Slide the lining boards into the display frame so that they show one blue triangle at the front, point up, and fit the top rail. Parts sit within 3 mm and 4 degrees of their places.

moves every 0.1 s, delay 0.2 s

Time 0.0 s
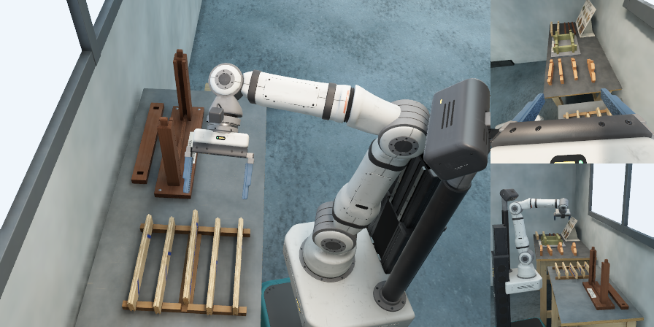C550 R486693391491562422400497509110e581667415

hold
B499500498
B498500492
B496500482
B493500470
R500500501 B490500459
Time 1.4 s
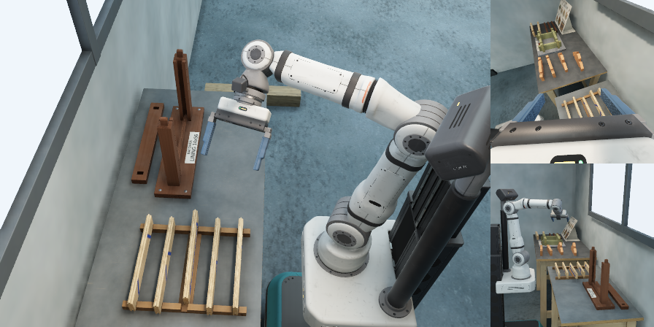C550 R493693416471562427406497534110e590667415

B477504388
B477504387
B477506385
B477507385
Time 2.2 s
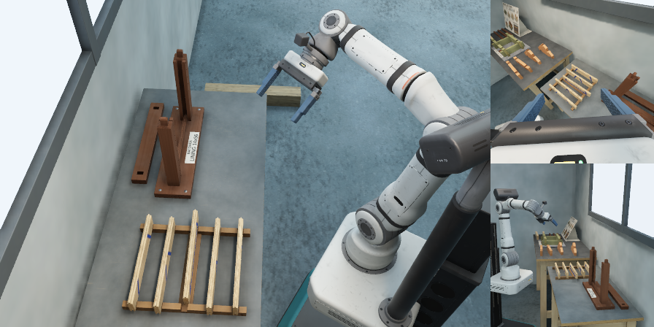C550 R525693461437562453439497579110e607667408

B480511423
B480511433
R499499499 B483508441
B483511446
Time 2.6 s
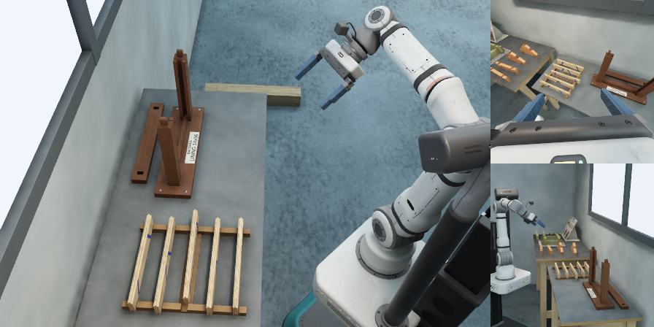C550 R542693472428562468457497590110e611667405

R498499494501499500500 B485510455
B489509462
B490510467
B493510475
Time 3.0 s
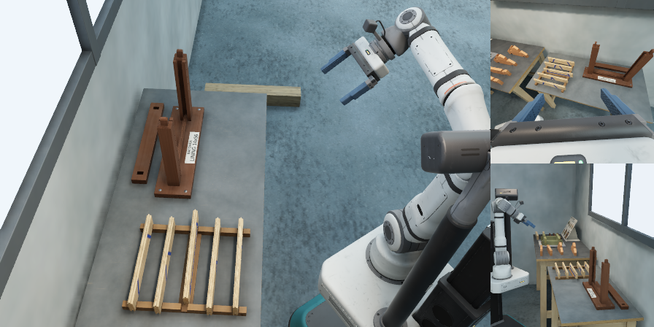C550 R557693479424562479471497596110e615667400

B496510482
R500501502 B499510488
B503510494
B512510496
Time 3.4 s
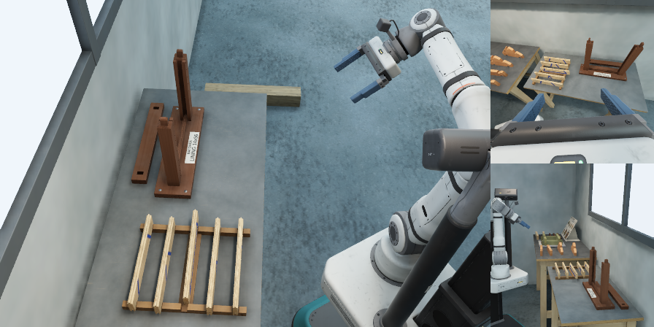C550 R564693480423562484477497597110e617667398

B523510496
B533509490
B541508486
B548507484
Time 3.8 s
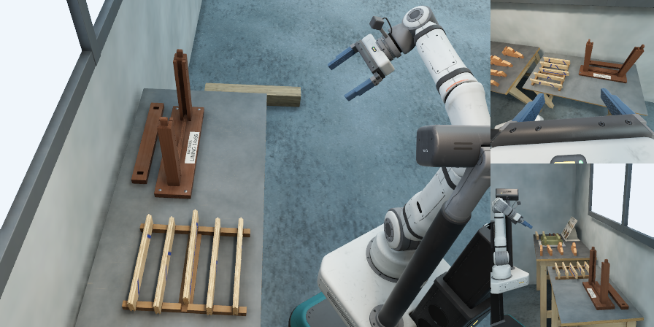C550 R559693484424562482475497597110e615667401

B552506483
B553505482
B552504482
B550504482
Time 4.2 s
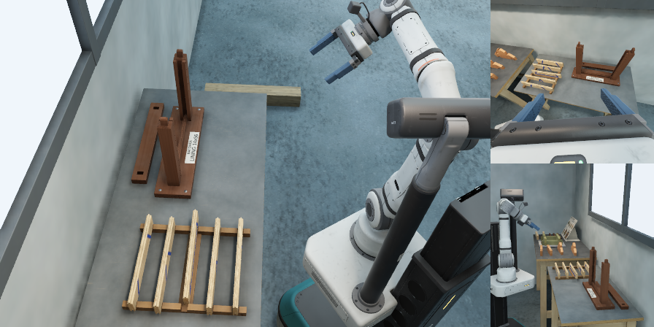C550 R547693503424562482474497597110e602667422

B545503483
B537503483
B527503483
B516502483
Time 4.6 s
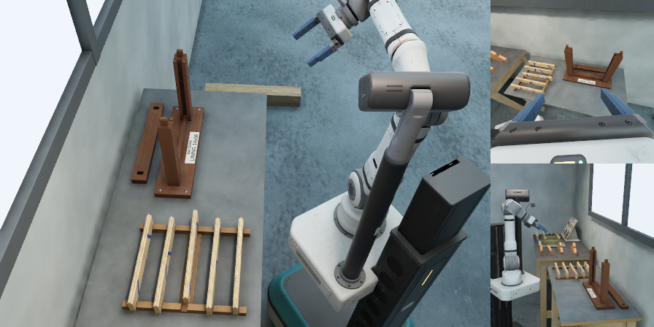C550 R538693518424562482474497597110e595667435

B508502485
B505502496
B506502510
B508502526
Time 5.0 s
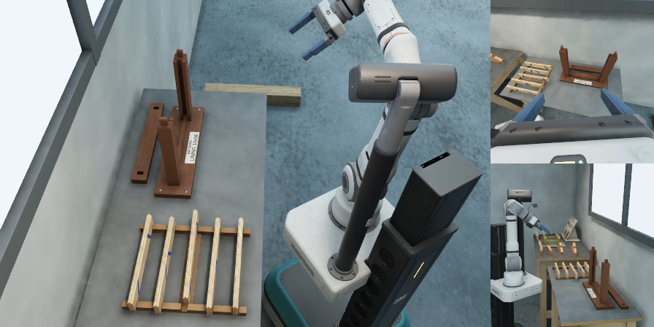C550 R536693523423562483476497597110e591667441

R499500500 B510502544
B513502559
R499500499 B515503571
B517502578
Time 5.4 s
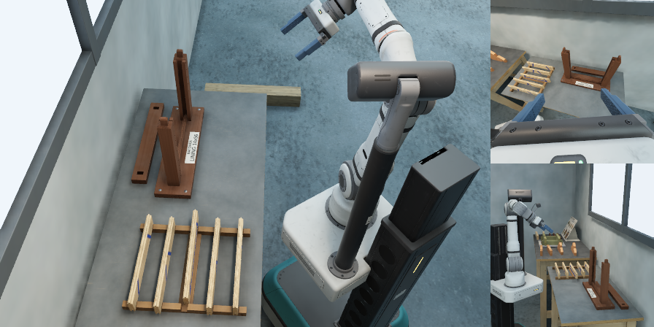C550 R530693521425562478469497595110e590667443

B518502585
B519502593
R498500499 B520502600
R500500500500499500500 B520502603
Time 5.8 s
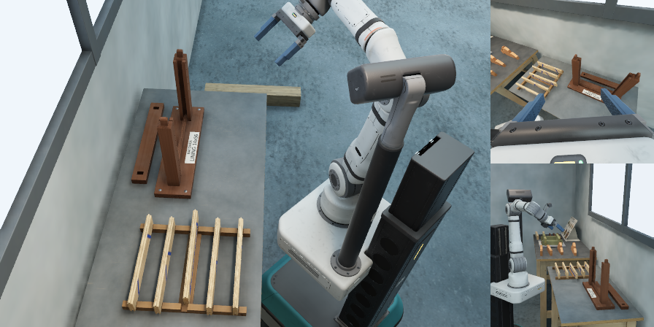C550 R513693513430562464452497588110e586667447

B521504605
B518501599
R504499501 B516501596
B517505587
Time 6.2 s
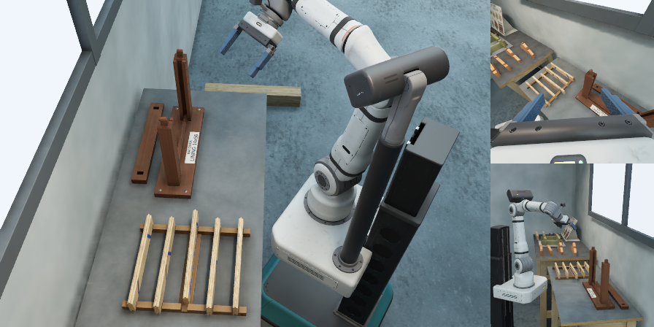C550 R492693498442562448432497573110e581667452

B513502577
B510502570
B510505558
B507503547
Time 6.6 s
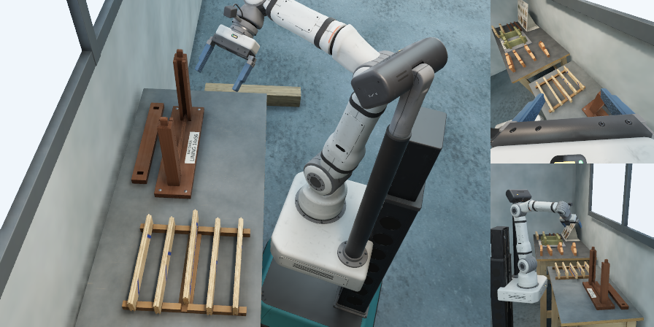C550 R482693482454562436417497556110e577667456

B505503538
R500499501500501500500 B504505526
hold
hold
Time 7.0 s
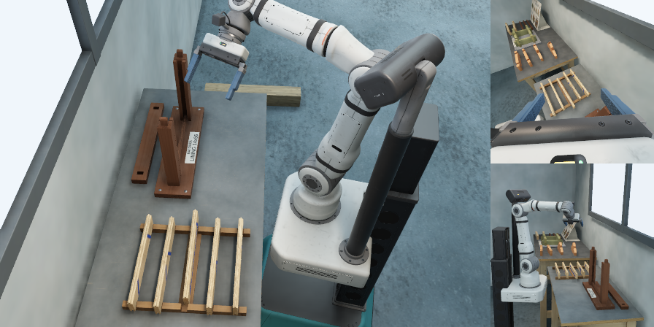C550 R476693472461562432412497547110e573667457

R501500500
hold
hold
hold
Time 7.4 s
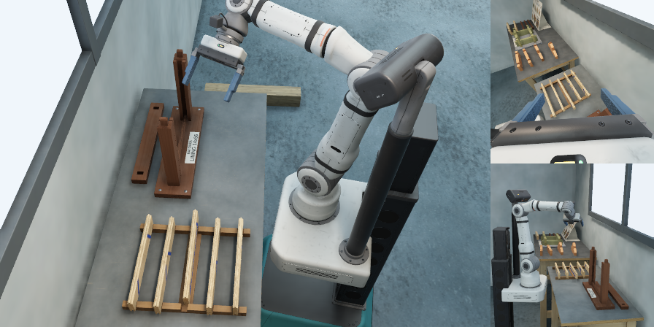C550 R476693471462562432412497547110e573667457

hold
hold
R498506494502499501460 B500500500
R496515487504499502460
R494525479508498504460
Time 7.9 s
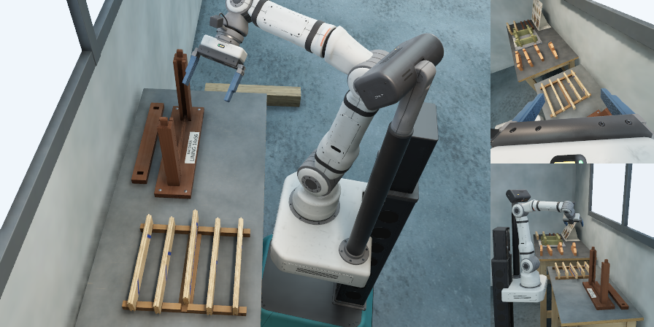C550 R476693471462562432412497547110e573667457

R493533472510497505460
R490540465512497506460
R488545462514497507460
R489546461515496508463
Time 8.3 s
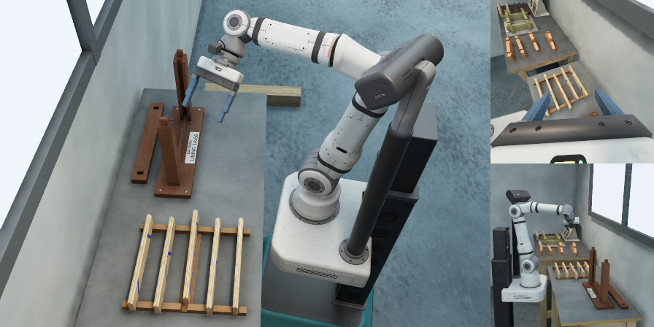C550 R473705460460568438410486542083e579668457

R488547460514496508500
R488547460514496507500
R488546460514496507500
R488546460514496507500
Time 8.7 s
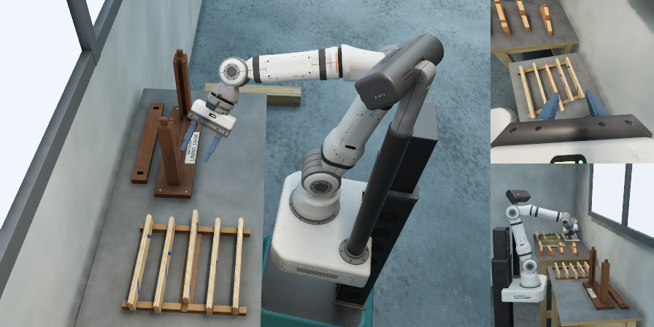C550 R468726443455575451411468532047e586669465

R488546461514497507500
R488542464513497507500
R490535468511497506500
R493526476508497504500
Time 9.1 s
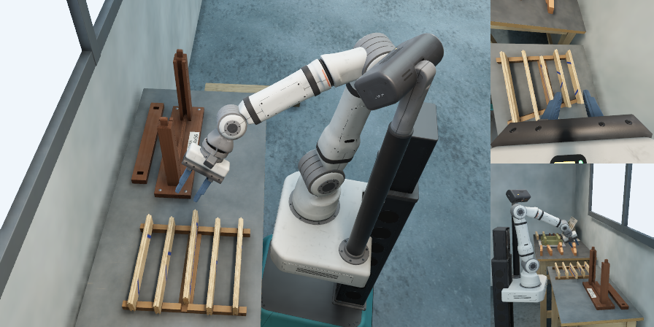C550 R463746426450579465414453519042e577667473

R496516484504498503500
R499508492502499502500
hold
hold
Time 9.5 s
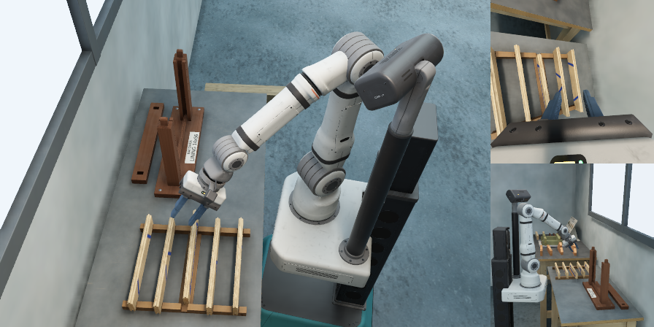C550 R460755417446579472416446510042e566665472

hold
hold
R500506501502500496500
R501514501504501492500
R501523500507501486500
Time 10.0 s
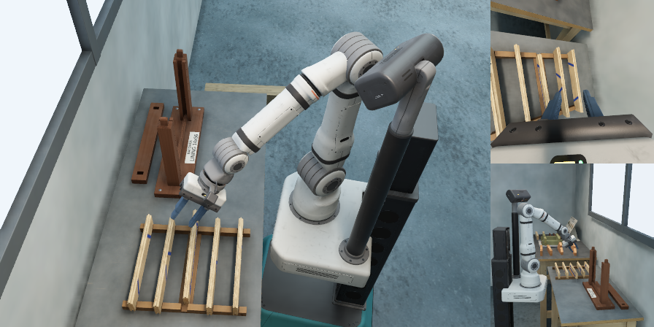C550 R461756417446580472416447510042e564665471

R503530500509500482500
R503538500511500478500
R504542501512500476500
R504545501512500476500
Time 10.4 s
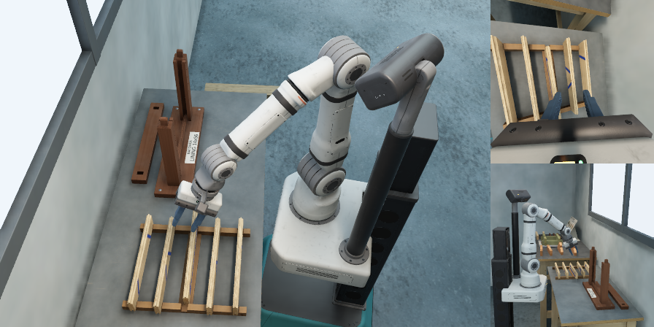C550 R461765417462590481408462506042e555665466

R504545501511501479500
R503545500507501486500
R501543500503500494500
R500536501
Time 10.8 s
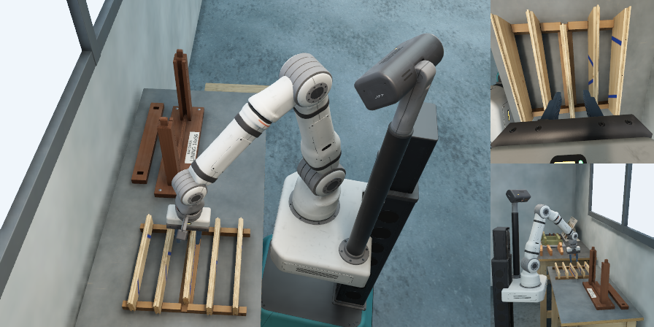C550 R463786418498600500400498503042e527671452

R500528501
R501522500
R500517500
R500509500
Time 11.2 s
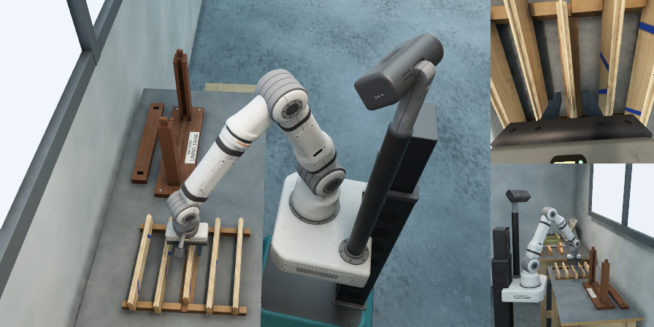C550 R463801418501600501400501503042e519675447

hold
hold
R500500500
R500500500500500500460
